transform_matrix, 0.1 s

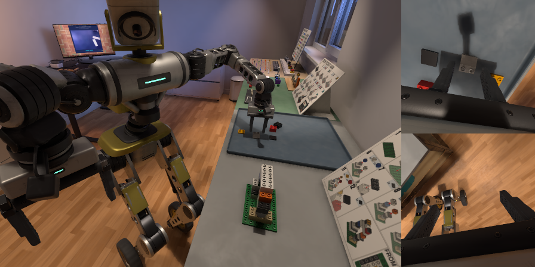R 332 -327 225, 0 0 -100, 0 -100 0, 110. L 252 438 50, 0 0 -100, -85 -53 0, 48. Base. Camera 641 -339 520, -60 61 -51, 71 70 1
right matrix: 1.000 0.001 0.000 0.332 0.001 -1.000 0.000 -0.327 0.000 0.000 -1.000 0.225; gripper: 0.110
left matrix: 0.533 -0.846 0.003 0.252 -0.846 -0.533 0.000 0.438 0.002 -0.003 -1.000 0.050; gripper: 0.048
base: 0.000 0.000 0.000

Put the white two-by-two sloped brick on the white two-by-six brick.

left matrix: 0.533 -0.846 0.002 0.252 -0.846 -0.533 0.000 0.438 0.001 -0.002 -1.000 0.032
